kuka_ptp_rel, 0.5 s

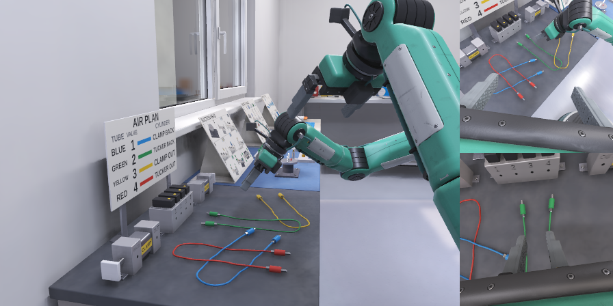R joints 62 15 -53 92 -147 91 44, 721 -25 120, 58 12 -80, 19 -98 -1, 29. L joints 64 59 -19 125 -84 88 9, 498 251 364, 50 -57 -65, -77 -63 -4, 110. Torso joints 484. Camera 451 945 430, 30 -93 -21, -95 -31 -1

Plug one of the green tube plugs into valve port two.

R: PTP_REL {A1 3.99, A2 -7.41, A3 -8.24, A4 -19.15, A5 -0.08, A6 -9.66, A7 3.89}
L: PTP_REL {A1 -0.16, A2 0.04, A3 -0.01, A4 0.22, A5 -0.11, A6 -0.12, A7 0.08}
SET_torso({t1 1.6})
